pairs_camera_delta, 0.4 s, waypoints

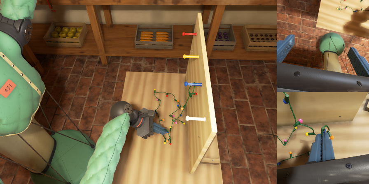R 101 164 868, 78 42 46, 0 74 -67, 2. L 14 -424 808, 6 59 80, -10 80 -59, 110. Camera 1777, -6 -59 -80

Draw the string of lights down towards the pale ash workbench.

R: position x=-4 y=+7 z=-6 rotation rx=+0.0 ry=-0.3 rz=+0.3 grip=-2 | L: position x=+1 y=+0 z=+1
